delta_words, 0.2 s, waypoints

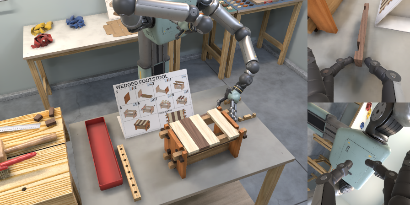R 95 624 1337, -46 35 82, -61 -79 -1, 27, tips 0 -23 145, 23 101 131, 0 21 146, -23 102 129. L 357 1115 1212, -64 61 -47, -54 8 84, 25, tips 0 22 145, 23 -99 132, 0 -20 146, -23 -99 132. Base. Camera 1995, -2 65 76, 100 3 0

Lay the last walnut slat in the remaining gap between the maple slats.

R right 0 tipaway 0 open 1t500499499i500503497m500500500r500500500 L left 1 up 1 tipleft 1 close 9t500494500i500496496m500504501r500496496 B500500500
